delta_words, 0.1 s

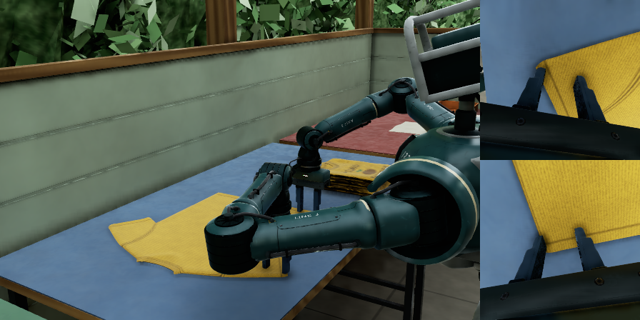R 185 555 1438, -1 100 0, -83 -1 55, 40. L 70 557 1095, 0 100 0, -84 0 54, 40. Base. Camera 1354, -1 27 96, 100 2 0

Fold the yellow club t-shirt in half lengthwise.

R down 3 L down 3 tipaway 0
